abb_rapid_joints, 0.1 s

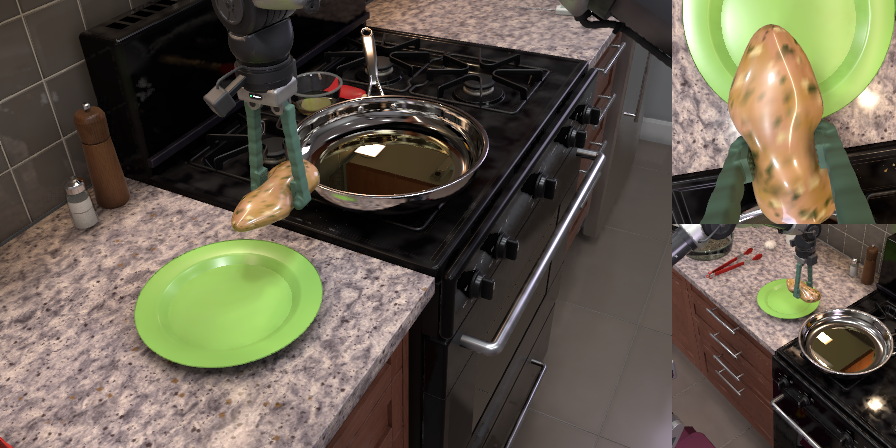R joints 6 56 -4 62 4 62 78, 706 -90 132, 0 0 -100, 100 3 0, 48. Torso joints 320. Camera 215 520 641, 45 -67 -59, -85 -52 -6
MoveAbsJ [6.1,55.5,-3.6,61.8,3.8,61.9,78.2], vmax, fine, tool0;
g_MoveTo 47.9;
Set_torso [320.2];

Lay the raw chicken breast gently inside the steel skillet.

MoveAbsJ [10.5,55.6,-3.9,61.7,3.7,61.7,73.7], vmax, fine, tool0;
g_MoveTo 45.6;
